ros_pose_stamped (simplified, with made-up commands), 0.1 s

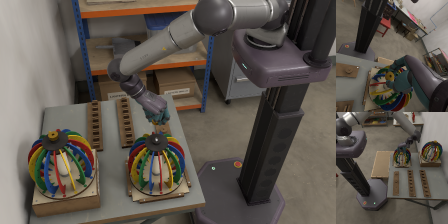R 468 111 205, 0 0 -100, -92 38 0, 21, tips 15 27 124, 24 64 126, 6 63 125, -10 43 56, -22 42 51. Base. Camera 593 923 991, -15 -72 -67, -98 19 1
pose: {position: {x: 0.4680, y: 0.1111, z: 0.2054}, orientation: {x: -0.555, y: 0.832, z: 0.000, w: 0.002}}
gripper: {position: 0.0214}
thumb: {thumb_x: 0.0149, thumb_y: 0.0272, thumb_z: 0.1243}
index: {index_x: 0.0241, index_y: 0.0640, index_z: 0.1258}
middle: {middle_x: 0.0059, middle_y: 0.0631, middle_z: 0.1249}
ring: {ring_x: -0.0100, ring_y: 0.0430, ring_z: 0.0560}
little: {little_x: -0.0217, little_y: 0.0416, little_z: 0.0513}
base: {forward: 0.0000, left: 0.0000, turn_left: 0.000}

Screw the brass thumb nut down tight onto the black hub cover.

pose: {position: {x: 0.4776, y: 0.1720, z: 0.2326}, orientation: {x: -0.583, y: 0.812, z: 0.000, w: 0.001}}
gripper: {position: 0.0064}
thumb: {thumb_x: 0.0159, thumb_y: 0.0362, thumb_z: 0.1223}
index: {index_x: 0.0231, index_y: 0.0580, index_z: 0.1238}
middle: {middle_x: 0.0059, middle_y: 0.0601, middle_z: 0.1241}
ring: {ring_x: -0.0101, ring_y: 0.0433, ring_z: 0.0558}
little: {little_x: -0.0213, little_y: 0.0415, little_z: 0.0512}
